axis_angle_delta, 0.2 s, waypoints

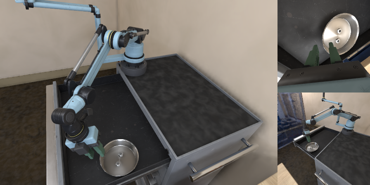R 441 -324 75, 11 30 -95, 32 89 32, 32. Camera 765 -334 630, -68 34 -65, 40 91 6

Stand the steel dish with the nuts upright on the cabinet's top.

position: 0.1 0.2 -0.2; rotation: 0.75 0.47 -0.46 0.3
